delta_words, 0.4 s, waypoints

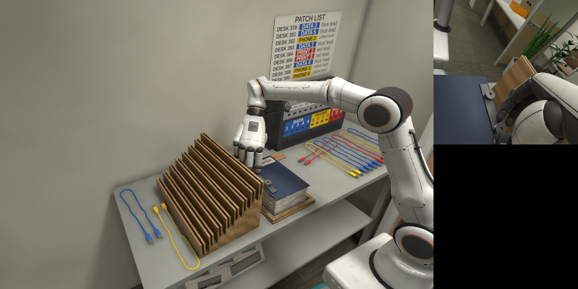R 133 582 762, -1 100 -2, -27 -3 -96, 21, tips 21 44 177, 34 86 178, 9 87 177, -14 57 93, -30 56 84. Base. Camera 705, -1 53 85, 100 1 0

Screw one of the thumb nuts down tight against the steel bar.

R near 1 tipaway 0 close 20t501512497i499495499m500494499r500500493l501501493 B500500500
